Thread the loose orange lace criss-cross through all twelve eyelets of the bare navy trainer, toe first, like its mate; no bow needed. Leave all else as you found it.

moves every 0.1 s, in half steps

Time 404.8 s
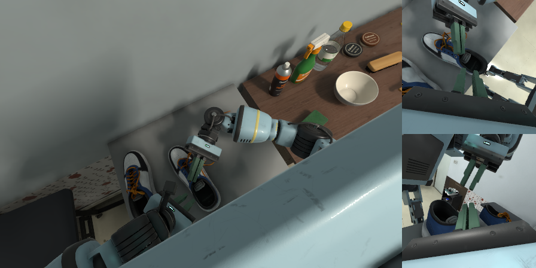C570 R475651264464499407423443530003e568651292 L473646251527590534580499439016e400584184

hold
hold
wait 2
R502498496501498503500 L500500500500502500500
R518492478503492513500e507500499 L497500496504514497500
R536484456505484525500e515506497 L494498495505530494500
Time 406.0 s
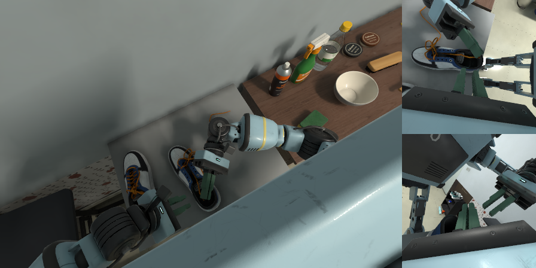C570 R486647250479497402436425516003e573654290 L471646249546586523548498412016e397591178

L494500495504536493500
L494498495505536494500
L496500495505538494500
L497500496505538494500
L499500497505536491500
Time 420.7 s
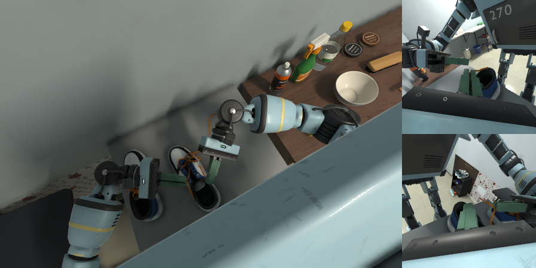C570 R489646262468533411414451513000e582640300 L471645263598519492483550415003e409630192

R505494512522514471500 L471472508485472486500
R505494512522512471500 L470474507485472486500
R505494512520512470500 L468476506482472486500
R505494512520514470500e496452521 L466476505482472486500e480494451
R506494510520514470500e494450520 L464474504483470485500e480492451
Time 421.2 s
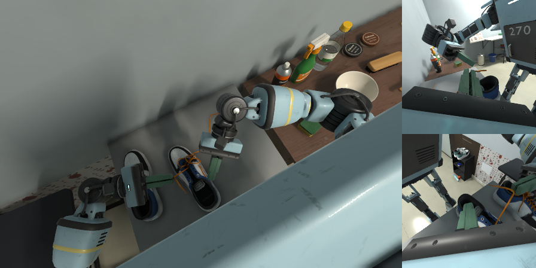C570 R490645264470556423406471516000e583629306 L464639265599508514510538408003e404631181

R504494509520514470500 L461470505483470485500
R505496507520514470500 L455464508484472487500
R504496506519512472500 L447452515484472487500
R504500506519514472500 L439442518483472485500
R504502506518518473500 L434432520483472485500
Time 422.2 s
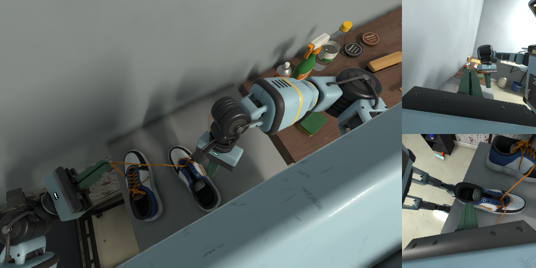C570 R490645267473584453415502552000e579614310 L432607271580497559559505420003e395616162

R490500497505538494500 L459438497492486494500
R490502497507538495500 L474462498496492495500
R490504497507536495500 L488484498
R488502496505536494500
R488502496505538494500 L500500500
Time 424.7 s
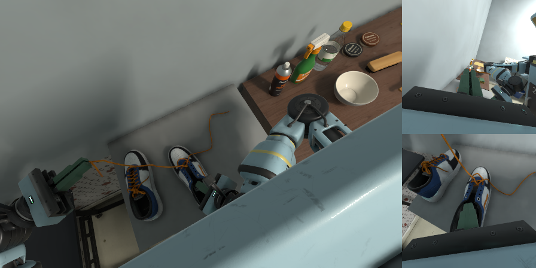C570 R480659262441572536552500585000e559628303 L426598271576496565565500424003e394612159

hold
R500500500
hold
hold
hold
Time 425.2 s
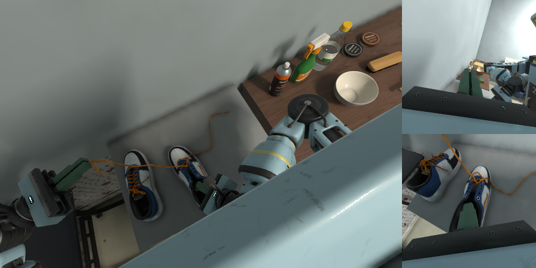C570 R480660262441572536552500585000e559629303 L426598271576496565565500424003e394612159

hold
hold
hold
hold
hold
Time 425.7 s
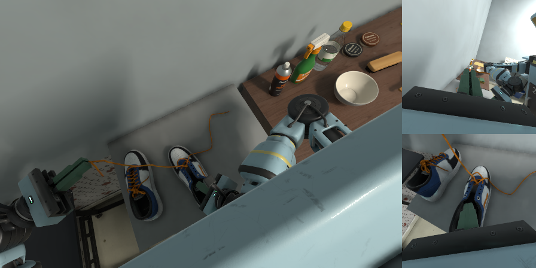C570 R480660262441572536552500585000e559629303 L426598271576496565565500424003e394612159

L498498499
L496494500
L496492500
L496490500
L494490499
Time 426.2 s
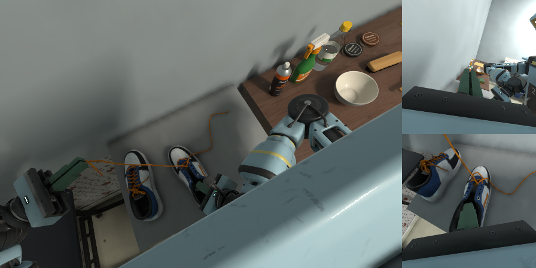C570 R480660262441572536552500585000e559629303 L425596271576496565565500424003e394611160

L494490499
L495492497
L495492497
L494492499
L496490500
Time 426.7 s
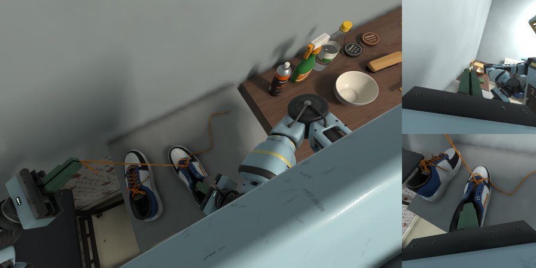C570 R480660262441572536552500585000e559629303 L423594270576496565565500424003e394610160

L496490498
L495490497
L494490499
L494490499
L496494500
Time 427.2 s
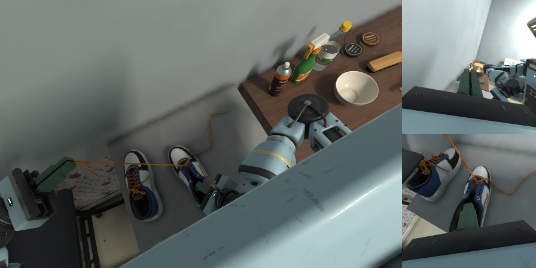C570 R480660262441572536552500585000e559629303 L422591270576496565565500424003e394609160

hold
hold
hold
hold
hold
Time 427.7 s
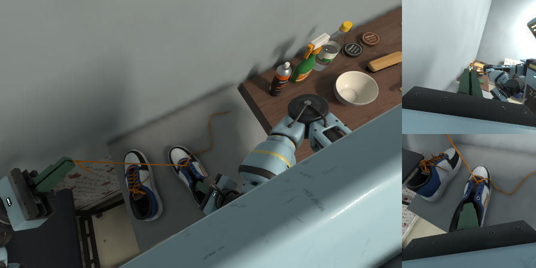C570 R480660262441572536552500585000e559629303 L422591270576496565565500424003e394609160

hold
hold
hold
hold
hold
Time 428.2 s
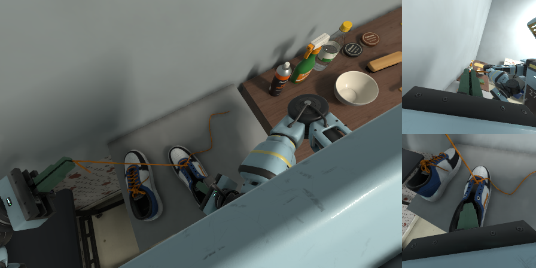C570 R480660262441572536552500585000e559629303 L422591270576496565565500424003e394609160

hold
hold
L498498499
L496494498
L494490499
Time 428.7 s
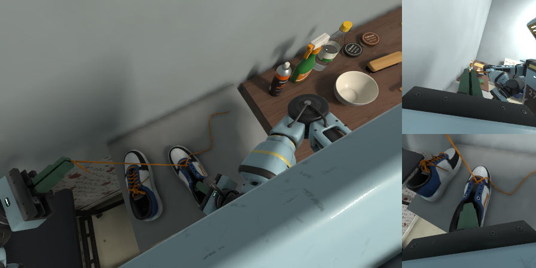C570 R480660262441572536552500585000e559629303 L422590270576496565565500424003e394609160

L494490499
L496490498
L495490497
L494492499
hold
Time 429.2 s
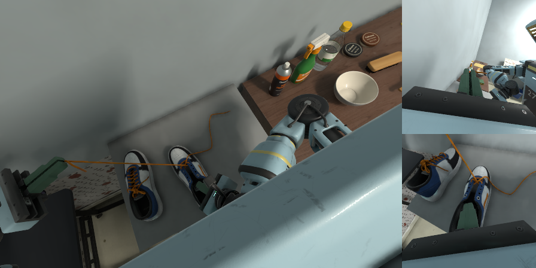C570 R480660262441572536552500585000e559629303 L420588269576496565565500424003e394608160

hold
hold
hold
hold
hold
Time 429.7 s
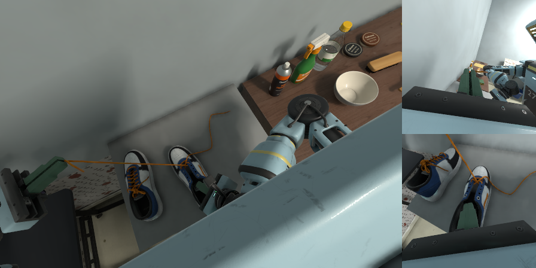C570 R480660262441572536552500585000e559629303 L420588270576496565565500424003e394607160

hold
hold
hold
hold
hold
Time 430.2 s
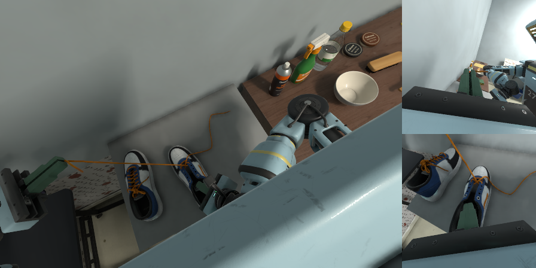C570 R480660262441572536552500585000e559629303 L420588270576496565565500424003e394608160

L501540516489500512500
L500580531478498525500
L504598536474498529500
L509596531474500529500e501482528
L514596525475500530500
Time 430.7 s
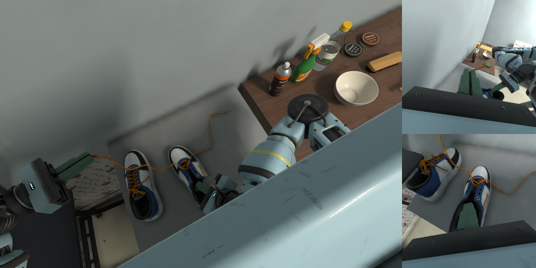C570 R480660262441572536552500585000e559629303 L421607276574522564565499424003e394605166

L519592521475498530500
L523592516474498529500
L524590515474500529500
L528590512475500530500
L532588508475502530500e506478532
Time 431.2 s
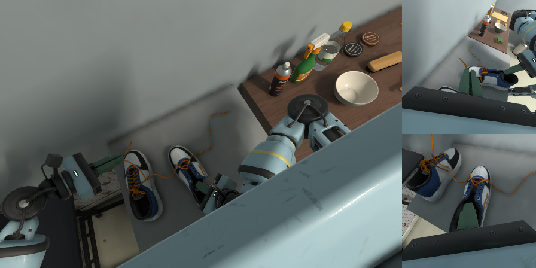C570 R480660262441572536552500585000e559629303 L427634280562557554566500424003e395602173

L542590492475506530500
L554590478478512529500
L563582469479514527500
L566572469478516525500
L565554475473518513500
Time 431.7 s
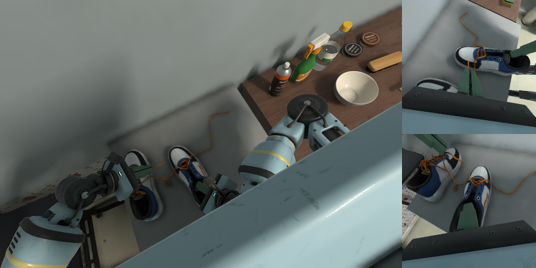C570 R480660262441572536552500585000e559629303 L441653275551579535557500418003e397599181

L563542483469518500500
L559530490467518490500
L555522494470518489500
L532510499480512494500
L512502499
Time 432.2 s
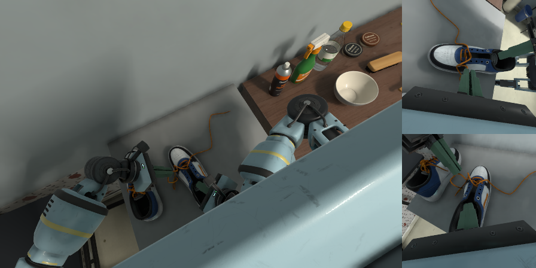C570 R480660262441572536552500585000e559629303 L455661272557582506544475414002e404601196

hold
hold
hold
hold
hold
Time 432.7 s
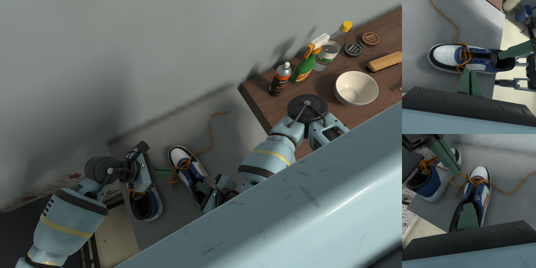C570 R480660262441572536552500585000e559629303 L455661272557582506544475414002e404601196

hold
hold
L502498496
L507490479501508498500e495490488
L510482463502516496500
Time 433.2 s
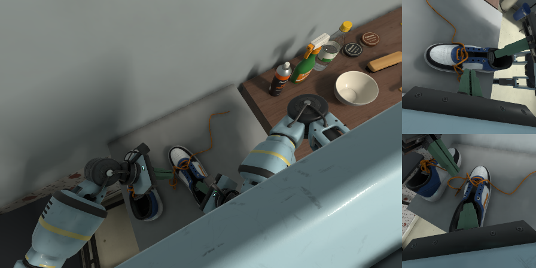C570 R480660262441572536552500586000e559629303 L456659269558581504541475412002e403601195

L505480469504524497500
L498484483504530497500
L493488496504526497500
L496496500
L498500499501504498500
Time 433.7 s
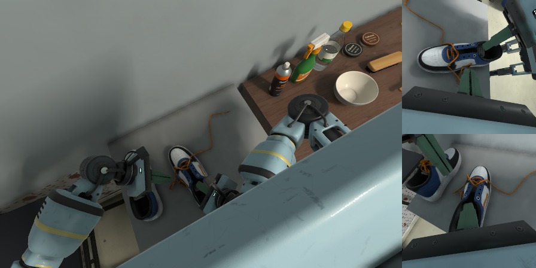C570 R480660262441572536552500585000e559629303 L455656266560580495523477406002e403600195

L501500498
hold
L500500500500500500540
L500500500500500500540
L500500500500500500540
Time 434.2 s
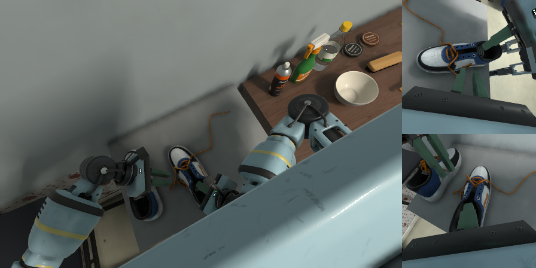C570 R480660262441572536552500585000e559629303 L455656266560580495523477405025e403601195

L500500500500500500540
L500500500500500500538
hold
hold
hold
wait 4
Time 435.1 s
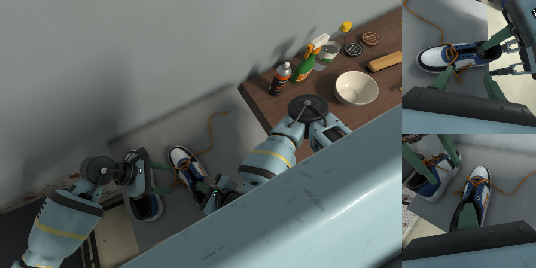C570 R480660262441572536552500585000e559629303 L455656266560580495523477405070e403601195

L497516496504490506460
L496532494507480513460
L494536490511474514463
L495536488511474514500
L497536489510474516500
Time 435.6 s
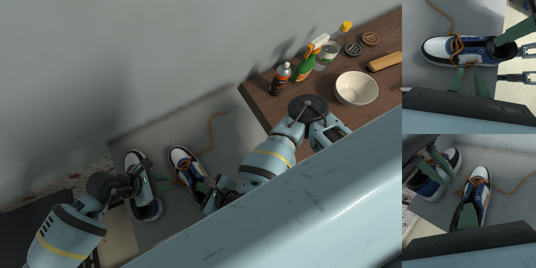C570 R480660262441572536552500586000e559629303 L454665264550586512542488410026e400600188

L496536491510476516500
L494534490511476514500
L494532490509476514500
L496520494507486508500
hold
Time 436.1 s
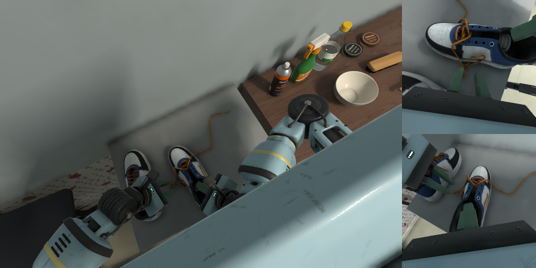C570 R480660262441572536552500586000e559629303 L453672262537589527558500419026e398598183

hold
hold
L506508505500500500488
L512516511
L516522513e510504525
L516520513
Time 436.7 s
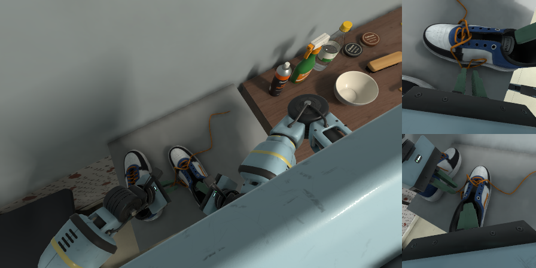C570 R480660262441572536552500585000e559629303 L455675264537589527558500418014e399599186

hold
L504502502
L500500500
hold
hold
L504504502
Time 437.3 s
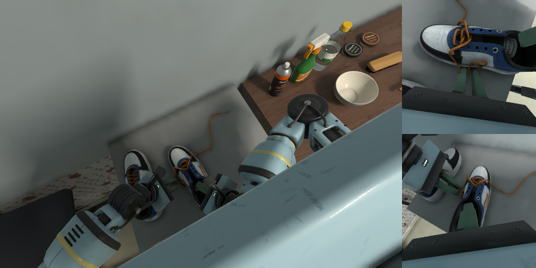C570 R480660262441572536552500586000e559629303 L456676265537589527558500418014e400600188

L504506505
L506508505
L506508505
L507508504
L505508503
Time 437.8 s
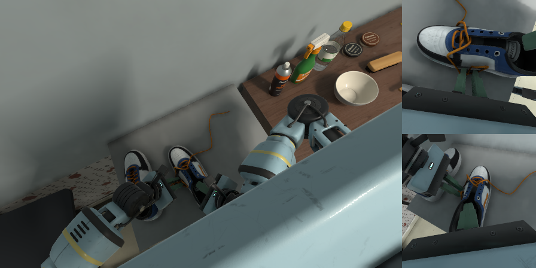C570 R480660262441572536552500585000e559629303 L458678266537589527558500418014e401601190

hold
hold
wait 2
L502500501
L504502502
L504504502
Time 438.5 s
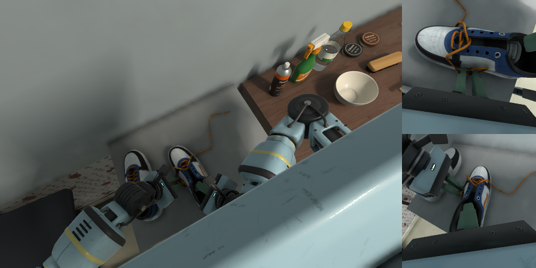C570 R480660262441572536552500585000e559629303 L459679266537589527558500418014e401601190

hold
hold
hold
L500500500500498500492
hold
hold
